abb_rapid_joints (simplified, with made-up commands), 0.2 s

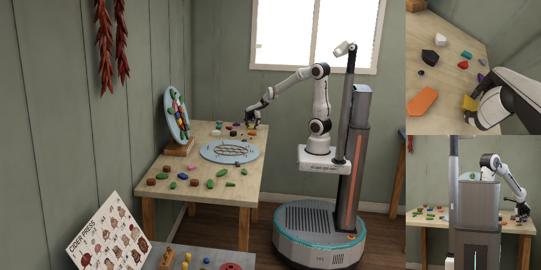R joints 34 0 127 24 23 -48, 517 -242 24, 0 0 -100, 95 -31 0, 18, tips 22 39 177, 22 95 178, 9 62 105, -14 57 94, -30 55 85. Torso joints 377. Base. Camera 314 2678 1032, 18 -92 -35, -98 -19 1
MoveAbsJ [34.5,0.2,126.6,24.2,23.2,-47.9], v10, fine, tool0;
g_MoveTo 17.7;
Set_thumb [21.6,39.3,176.9];
Set_index [21.6,94.8,178.4];
Set_middle [9.0,61.7,105.2];
Set_ring [-13.9,57.1,93.9];
Set_little [-30.3,55.0,84.7];
Set_torso [376.7];
Set_base [0.0,0.0,0.0];

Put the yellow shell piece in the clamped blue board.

g_MoveTo 2.3;
Set_thumb [22.5,48.3,173.9];
Set_index [22.6,87.8,175.4];
Set_middle [9.0,61.7,101.2];
Set_ring [-13.9,57.1,90.0];
Set_little [-29.3,56.0,81.7];
Set_base [0.0,0.2,0.0];
